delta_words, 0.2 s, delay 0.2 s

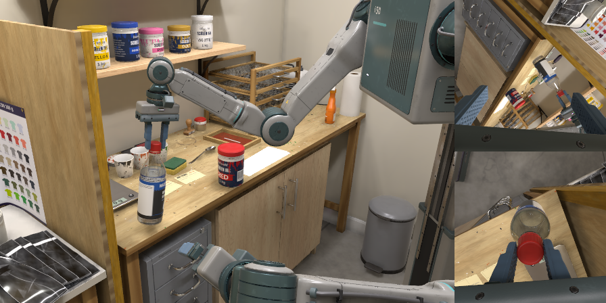R -201 436 1069, -12 99 -8, -86 -14 -50, 33. L -24 461 559, -36 49 80, -73 -68 8, 110. Camera 1511, 0 39 92, 100 -1 0

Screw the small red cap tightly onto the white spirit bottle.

R right 26 down 26 near 82 ccw 16 tipright 2 close 33 L left 65 down 76 away 90 tipaway 12 ccw 10 tipright 13
